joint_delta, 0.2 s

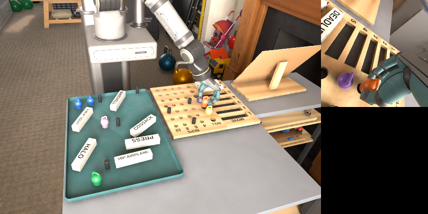R joints -8 57 28 89 -3 19 -46, 459 302 50, -7 -13 -99, 33 93 -14, 21, tips 13 20 105, 18 54 105, 3 53 105. Torso joints 516. Base. Camera 1096 -95 548, -76 26 -60, 29 96 5

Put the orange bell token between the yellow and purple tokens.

R497510497498498491500485t501506499i500496499m500497499 B500500500
